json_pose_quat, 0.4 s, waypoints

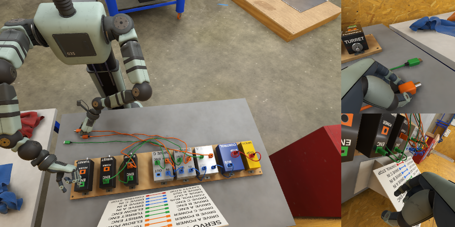R 697 -21 1019, 86 12 -49, -23 96 -16, 20, tips 12 16 104, 12 62 105, 5 36 62, -8 34 55. L 366 -99 834, -3 -67 -74, -100 4 1, 7, tips 13 -25 104, 13 -50 106, 6 -38 53, -9 -36 47. Base. Camera 828 319 1778, -48 9 -87, 12 99 4
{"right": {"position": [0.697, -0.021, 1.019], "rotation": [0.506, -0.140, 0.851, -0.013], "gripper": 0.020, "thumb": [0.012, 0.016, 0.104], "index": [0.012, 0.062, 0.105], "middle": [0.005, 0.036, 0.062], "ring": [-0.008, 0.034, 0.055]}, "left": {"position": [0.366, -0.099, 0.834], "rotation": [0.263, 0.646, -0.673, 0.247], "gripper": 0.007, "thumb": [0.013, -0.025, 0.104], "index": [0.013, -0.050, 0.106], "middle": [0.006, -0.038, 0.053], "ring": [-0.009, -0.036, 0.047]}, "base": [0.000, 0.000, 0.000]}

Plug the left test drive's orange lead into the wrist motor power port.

{"right": {"index": [0.012, 0.062, 0.106], "middle": [0.005, 0.037, 0.062]}, "left": {"position": [0.367, -0.070, 0.878], "rotation": [0.217, 0.608, -0.739, 0.194], "gripper": 0.000, "thumb": [0.015, -0.035, 0.101], "index": [0.015, -0.039, 0.101], "middle": [0.006, -0.037, 0.053]}}
